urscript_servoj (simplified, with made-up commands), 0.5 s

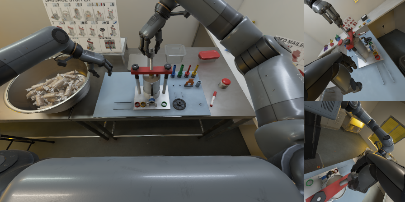R joints 79 36 -48 76 114 -94 -62, 569 -3 347, 1 0 -100, -52 85 0, 25, tips 17 24 124, 25 66 126, 6 66 125, -13 40 67. L joints 43 80 -40 107 111 -63 -43, 549 256 233, 0 0 -100, -31 95 0, 42, tips 17 -17 123, 26 -77 124, 6 -76 124, -13 -41 66. Torso joints 774. Base. Head 0 58. Camera 119 -2 654, 52 0 -85, -1 -100 0
right: servoj([1.3795, 0.6302, -0.8439, 1.3334, 1.9917, -1.6425, -1.0796])
right: rq_move(189)
right: set_thumb([0.017, 0.024, 0.124])
right: set_index([0.025, 0.066, 0.126])
right: set_middle([0.006, 0.066, 0.125])
right: set_ring([-0.013, 0.040, 0.067])
left: servoj([0.7475, 1.3905, -0.6993, 1.8598, 1.9360, -1.0948, -0.7451])
left: rq_move(143)
left: set_thumb([0.017, -0.017, 0.123])
left: set_index([0.026, -0.077, 0.124])
left: set_middle([0.006, -0.076, 0.124])
left: set_ring([-0.013, -0.041, 0.066])
set_torso([0.774])
set_base([0.000, 0.000, 0.0000])
set_head([-0.0077, 1.0203])

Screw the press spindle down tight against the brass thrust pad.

right: servoj([1.3123, 0.8976, -0.9516, 1.8050, 1.6678, -1.1774, -0.1501])
right: rq_move(238)
right: set_thumb([0.020, 0.046, 0.118])
right: set_index([0.024, 0.055, 0.123])
right: set_middle([0.006, 0.058, 0.122])
right: set_ring([-0.013, 0.040, 0.064])
left: servoj([0.7415, 1.3956, -0.6945, 1.8560, 1.9452, -1.0954, -0.7562])
left: set_thumb([0.017, -0.018, 0.123])
left: set_index([0.027, -0.077, 0.124])
set_base([0.000, 0.000, 0.0004])
